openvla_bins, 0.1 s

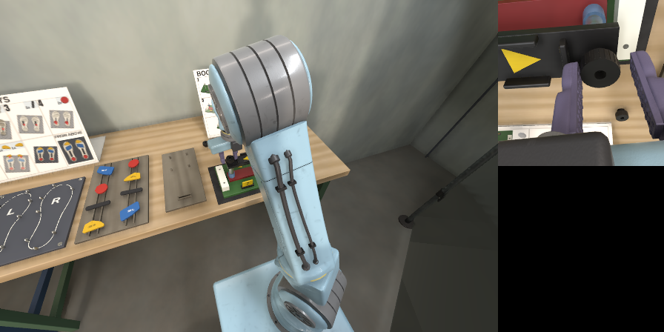R -54 -35 671, 0 68 73, -89 33 -31, 35. Camera 1448, 0 -69 -73

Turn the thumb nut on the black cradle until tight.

128 128 128 128 126 126 146
